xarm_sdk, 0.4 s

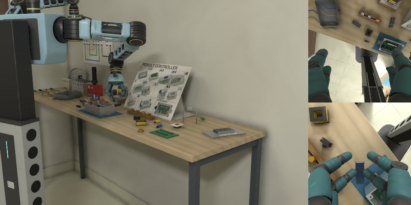R 318 -267 102, -32 -21 -92, -54 84 0, 26, tips 19 -21 131, 19 21 131, -19 14 129, -19 -13 129. L 473 139 416, 0 0 -100, 0 -100 0, 112, tips 19 66 131, 19 -66 131, -19 -66 131, -19 66 131. Base. Camera -1102 -1337 461, 84 50 -21, 51 -86 -1
right.set_servo_cartesian([318.3, -267.2, 102.3, 179.9, -22.4, -147.0])
right.set_gripper_position(197)
right.move_thumb(18.6, -21.2, 130.9)
right.move_index(18.6, 20.9, 131.2)
right.move_middle(-18.6, 13.6, 129.4)
right.move_ring(-18.6, -13.2, 129.4)
left.set_servo_cartesian([473.0, 139.4, 416.5, -179.9, 0.1, 0.1])
left.set_gripper_position(850)
left.move_thumb(18.6, 66.1, 131.0)
left.move_index(18.6, -66.1, 131.0)
left.move_middle(-18.6, -66.1, 131.0)
left.move_ring(-18.6, 66.1, 131.0)
base.move(0.0, 0.0, 0.0)

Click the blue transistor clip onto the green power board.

right.set_servo_cartesian([366.4, -160.7, 105.9, 180.0, -22.6, -117.0])
right.move_thumb(18.6, -20.6, 131.2)
right.move_index(18.6, 20.6, 130.8)
right.move_middle(-18.6, -3.0, 121.5)
right.move_ring(-18.6, 3.5, 121.5)
left.set_servo_cartesian([473.9, 140.7, 416.0, -179.9, 0.0, 0.1])
base.move(0.0, -0.1, 0.0)
